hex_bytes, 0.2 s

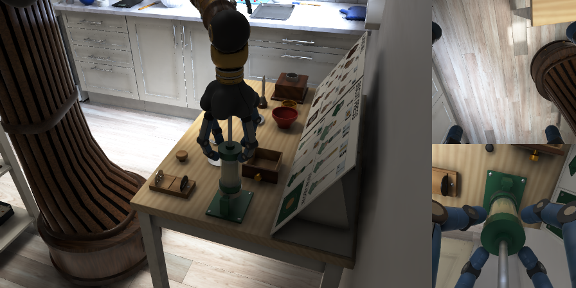R 22 503 705, 1 100 0, 58 0 -81, 67, tips 0 -44 178, 43 0 178, 0 43 178, -44 0 178. L 36 434 1639, 0 100 0, 29 0 -96, 195, tips 0 110 179, 110 0 179, 0 -110 179, -110 0 179. Base. Camera 1576, -2 57 82, 100 3 0

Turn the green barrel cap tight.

8027FB7FF80580046CA418008008008008008007F680D806800800800800800800800800800000800800800800800800800800800800800800800800800
